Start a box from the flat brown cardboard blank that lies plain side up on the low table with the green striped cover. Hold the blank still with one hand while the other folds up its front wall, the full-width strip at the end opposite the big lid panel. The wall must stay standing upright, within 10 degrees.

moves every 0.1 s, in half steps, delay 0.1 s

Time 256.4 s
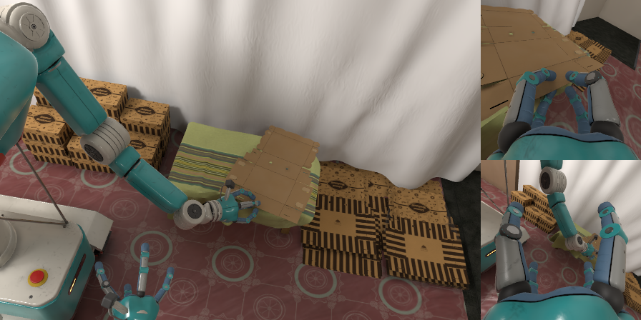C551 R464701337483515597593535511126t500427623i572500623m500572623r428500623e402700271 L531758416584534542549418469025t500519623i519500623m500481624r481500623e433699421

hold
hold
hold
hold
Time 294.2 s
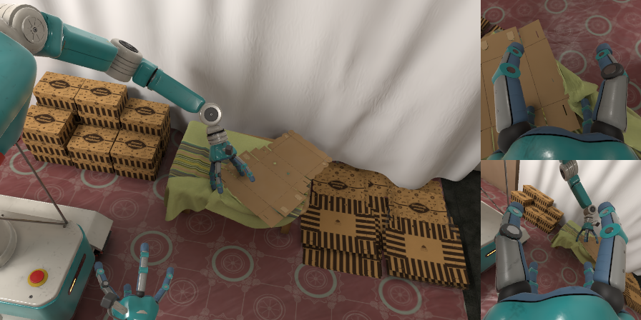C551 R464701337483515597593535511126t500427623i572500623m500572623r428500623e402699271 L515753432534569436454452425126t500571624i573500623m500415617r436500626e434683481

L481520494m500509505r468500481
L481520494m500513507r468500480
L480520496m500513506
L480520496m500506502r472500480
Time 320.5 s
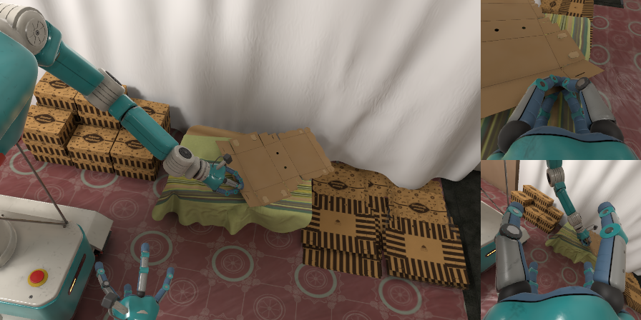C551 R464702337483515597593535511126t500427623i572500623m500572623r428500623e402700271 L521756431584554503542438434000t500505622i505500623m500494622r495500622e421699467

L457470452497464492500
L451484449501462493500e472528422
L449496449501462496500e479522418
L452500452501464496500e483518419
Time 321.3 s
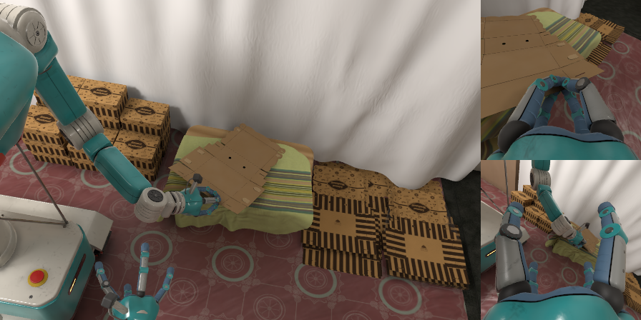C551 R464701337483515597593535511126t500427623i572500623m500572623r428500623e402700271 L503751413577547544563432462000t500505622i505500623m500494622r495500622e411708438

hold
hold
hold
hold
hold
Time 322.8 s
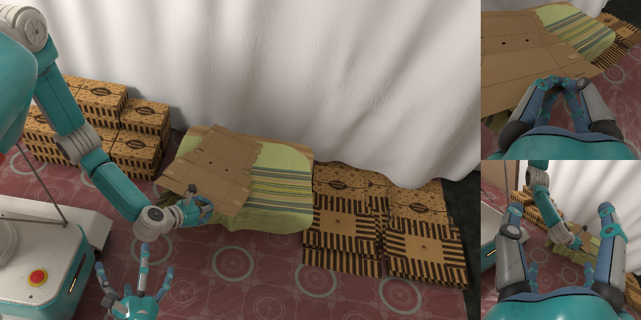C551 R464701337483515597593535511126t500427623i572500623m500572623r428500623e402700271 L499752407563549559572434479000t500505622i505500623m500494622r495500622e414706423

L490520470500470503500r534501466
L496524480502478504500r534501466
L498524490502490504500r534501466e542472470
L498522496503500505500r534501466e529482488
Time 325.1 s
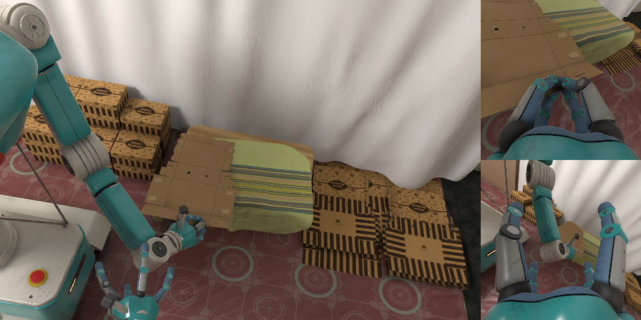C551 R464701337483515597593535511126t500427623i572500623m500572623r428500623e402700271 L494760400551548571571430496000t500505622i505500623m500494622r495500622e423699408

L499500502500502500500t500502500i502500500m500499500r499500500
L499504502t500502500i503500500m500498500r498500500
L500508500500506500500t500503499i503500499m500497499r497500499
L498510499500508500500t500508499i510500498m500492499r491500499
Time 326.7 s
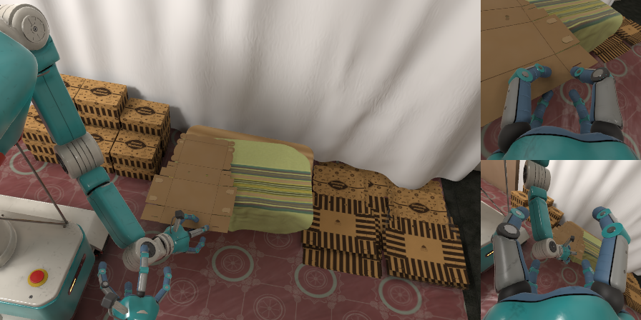C551 R464702337483515597593535511112t500437624i563500624m500563624r437500624e402700271 L492764396564548560569430483043t500528623i528500623m500472623r472500623e418702411

Rt500506500i490500500m500490500r510500500 L476456473501534498500e448528556
Rt500505500i489500500m500489500r511500500 L478442489500534500500e449526570
Rt500506500i488500500m500488500r512500500e502494486 L486458498500520500500e468514546
Rt500507500i489500500m500489500r511500500e504488474
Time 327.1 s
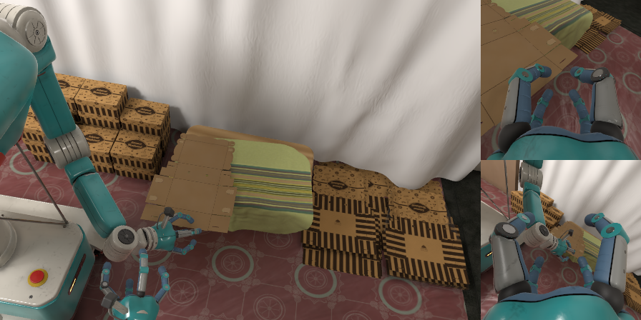C551 R464701337483515597593535511093t500445623i551500623m500551623r449500623e402700271 L487755391576548544563430467043t500528623i528500623m500472623r472500623e407707422

R499500502t500508500i489500500m500489500r511500500e504486471 L500494500500502500500
R499512513499506502500t500508500i488500500m500488500r512500500e496496489 L498480514502514501500
R502528528496514507500t500508500i490500500m500490500r510500500 L495464533503528505500
R501542541495520512500t500508500i495500500m500495500r505500500 L496464547505536507500
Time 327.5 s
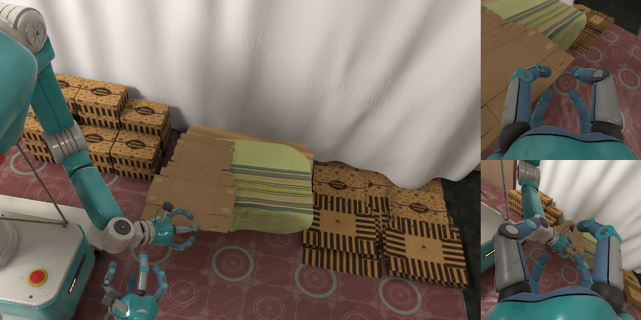C551 R464704339486516598593536508071t500454623i538500624m500538624r462500624e402697267 L487752393579548538561431461043t500528623i528500623m500472623r472500623e404708427

R503554548494524513500t500512500i496500500m500496500r504500500 L498472554505538507500
R505562552494528513500t500507499i488500497m500488497r512500497 L500482558505536507500e487492609
R504568556494530516500t500502500i498500500m500498500r502500500 L501490559503536505500e497482609
R502570558494530516500t500505499i494500499m500494499r506500499 L501496559503536505500e503472609
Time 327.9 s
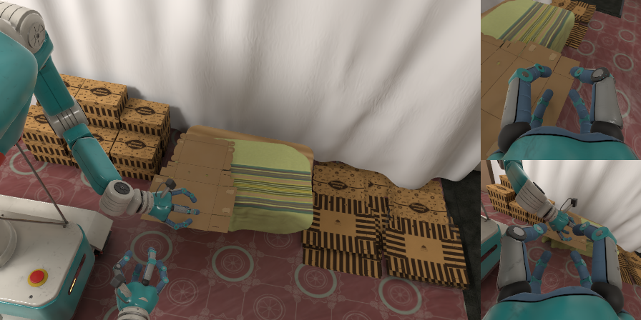C551 R465717350503519598588546489052t500465623i530500622m500530622r470500622e396702273 L487747404584552517551436443043t500528623i528500623m500472623r472500623e399708449

R504570559492530515500t500502500i505500501m500505501r495500501 L500498561505536507500
R504568559491530516500 L498502560505536507500
R503568561493530517500 L501506559505536507500
R503566561494530516500i502500500m500502500r498500500 L503508561503536508500
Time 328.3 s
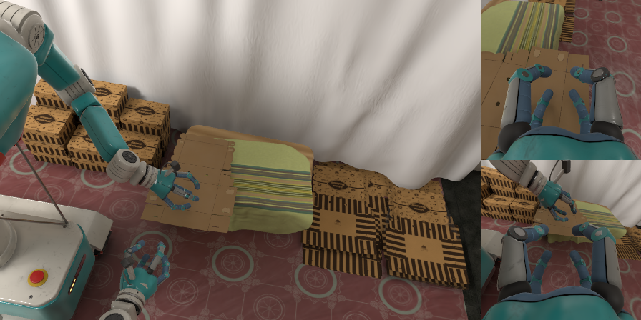C551 R467733363521526594577555467052t500467623i532500623m500532623r468500623e390707283 L487748416583556495537440429043t500528623i528500623m500472623r472500623e400701472

R504566562494530516500 L503510561503536508500
R504564565491530516500 L501510554503534505500
R506564566491530516500 L500510548503530505500e533438556
R504556562492528515500 L501508538503524505500e535446542
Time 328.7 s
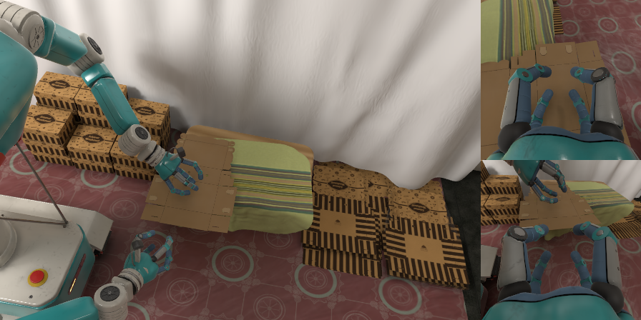C551 R468748377538534586560562449053t500467623i533500623m500533623r467500623e387708297 L487751428576561476520444420043t500528623i528500623m500472623r472500623e405687490

R504548556494526513500 L502504528502518504500e529462528
R503536545496520510500 L500502516e514480515
R502524534496514507500e511492533 L500498506500502500500
R503512518497508503500e511494515
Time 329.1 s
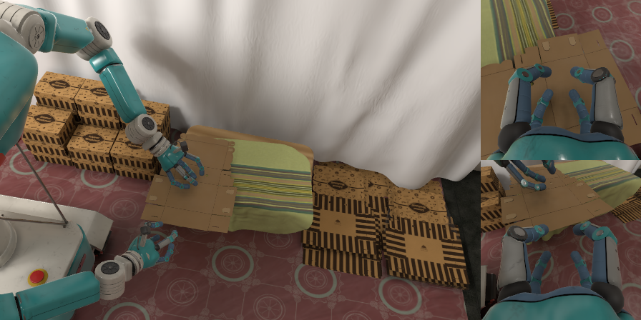C551 R470758388549541577544564438053t500467623i533500623m500533623r467500623e387707311 L487752433571563469512445418043t500528623i528500623m500472623r472500623e410679497

hold
hold
hold
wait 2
R498496499
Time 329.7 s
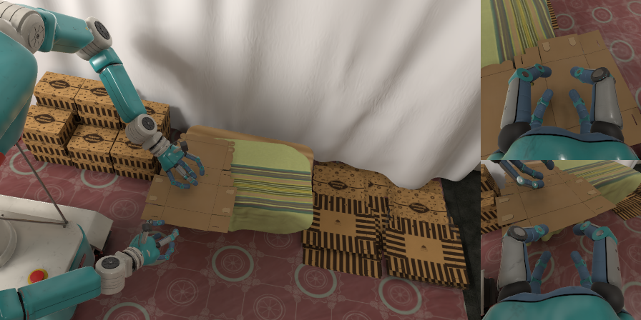C551 R470759390550542576543564436053t500467623i533500623m500533623r467500623e388707313 L487752433571563469512445417043t500528623i528500623m500472623r472500623e410679497

R498494499
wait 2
R500498500
hold
Re508500488
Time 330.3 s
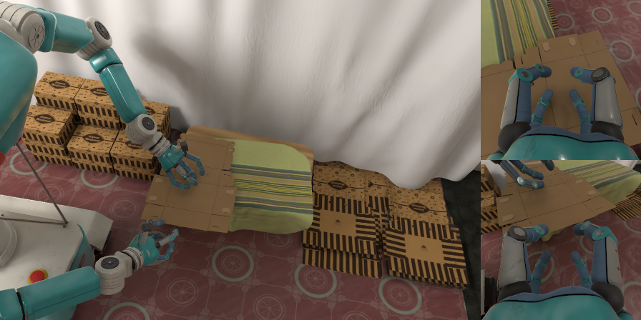C551 R470759390550542576543564436053t500467623i533500623m500533623r467500623e388707312 L487752433571563469512445417043t500528623i528500623m500472623r472500623e410679497

R500496500e517502475
Re522500469
Re525498471
R503498508t500492500i508500500m500508500r492500500e534494479 L500504500500504500500
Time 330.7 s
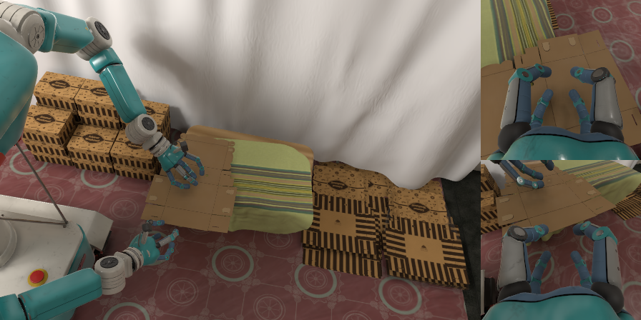C551 R470759390550542576543564436053t500467623i533500623m500533623r467500623e391707308 L487752433571563469512445417043t500528623i528500623m500472623r472500623e410679497

R510504525503496500500t500487500i513500500m500513500r487500500e549488498 L501518498500508500500e511502496
R515506534503492500500e550484522 L506524500500512497500e514504493
R515506537503490497500e534482546 L506524500500514497500e509508492
R512502535503490497500e525482551 L504520498498512499500e505510491
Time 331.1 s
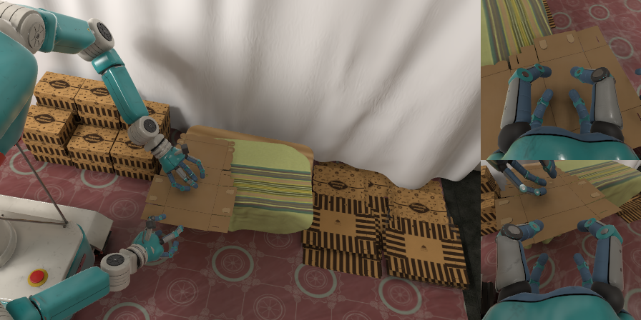C551 R472760394548541578544565438073t500456623i543500623m500543623r457500623e400704308 L488755433570562465507445417043t500528623i528500623m500472623r472500623e412679496

R510494530504492498500e523482541 L501518498e502510491
R510486522504494498500e518486521 L500512500e501506493
R507478514501496498500 Le501504496
R505472507 Lm500497501
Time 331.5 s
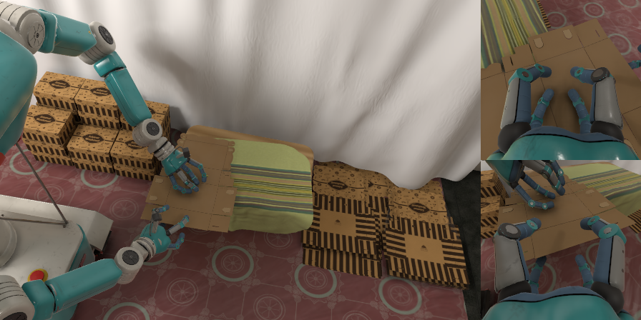C551 R474760401544538581549566443079t500454623i546500623m500546623r454500623e404701316 L489759433568561461502444417040t500528623i528500623m500475622r474500622e413680495

R502468501 Lm500496501
R500468503 Lm500495502r496500502
R502466510 Lm500494502
R501466514e521494482 Lr495500502
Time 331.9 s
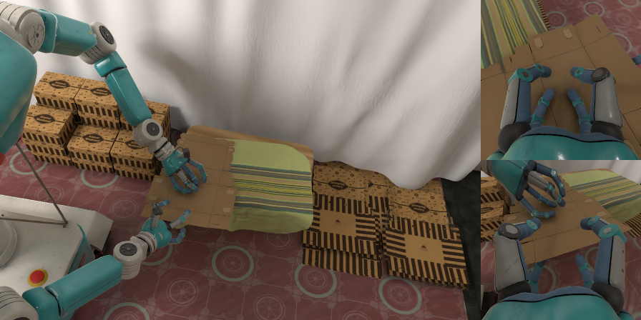C551 R475754402543538582550565443079t500454623i546500623m500546623r454500623e408701310 L489759433568562461502444417040t500528623i528500623m500475622r475500622e414680495

R501466520 Lm500493502r494500502
R503468524
R505470528 Lm500492502r493500502
R505478531 Lm500491502
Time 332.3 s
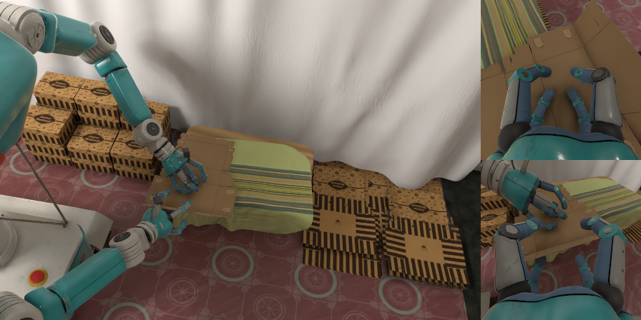C551 R475747406543538582550565443079t500454623i546500623m500546623r454500623e410700309 L489759433568562461502444417040t500528623i528500623m500475622r475500622e414680495

R504482532 Lr492500502
R504488532 Lm500490502
R505494531 Lm500489502r491500503
R504498525 Lr490500503
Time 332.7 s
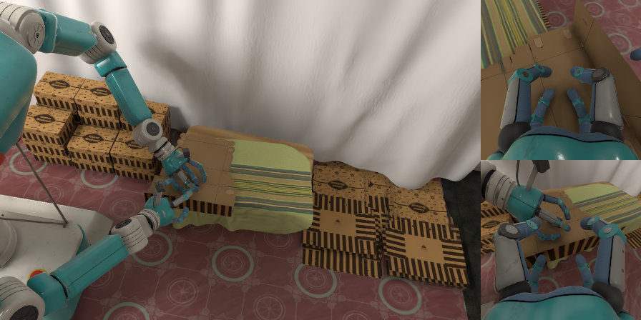C551 R476744413543538582550565443079t500454623i546500623m500546623r454500623e410699316 L489759433568562461502444417040t500528623i528500623m500475622r475500622e414680495

R503500518 Lm500488503
R502500513 Lr490500502
Lm500489502r490500502
Re508496497 Lm500488502r490500502
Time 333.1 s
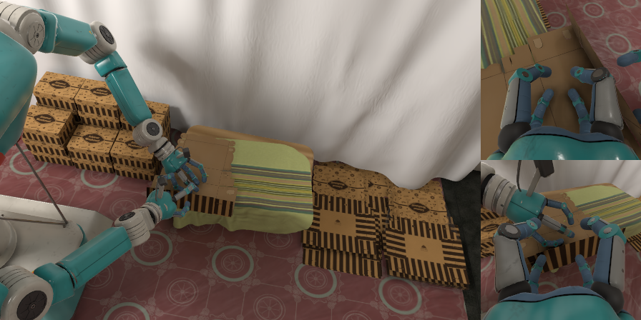C551 R477744417543538582550565443079t500454623i546500623m500546623r454500623e413696320 L489759433568561460502444417041t500528623i528500623m500474623r474500623e414680495

hold
Lr490500502
hold
R500498500
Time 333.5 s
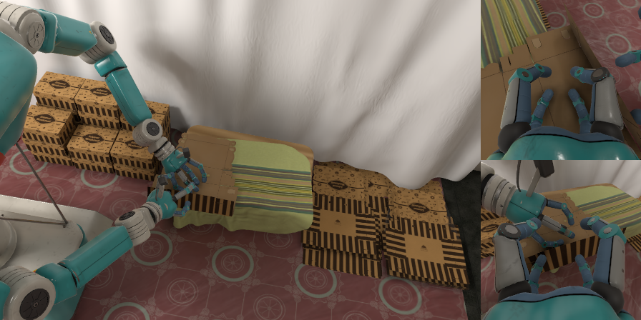C551 R477744417543538582550565443079t500454623i546500623m500546623r454500623e414695320 L489758433568561460502444417042t500528623i528500623m500473623r473500623e414680495

R500498503 Lm500488503r490500502
R499498510502500501500
R501498511e529482504
R502500507500500500500e526484501
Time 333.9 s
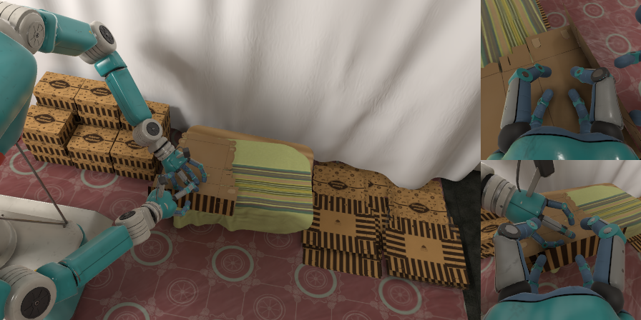C551 R477744418543538582550566443079t500454623i546500623m500546623r454500623e415694320 L489758433568561460502444417042t500528623i528500623m500473623r473500623e414680495

hold
R500498500
Rr499500500
Lr489500502
R500498500 Lm500487503
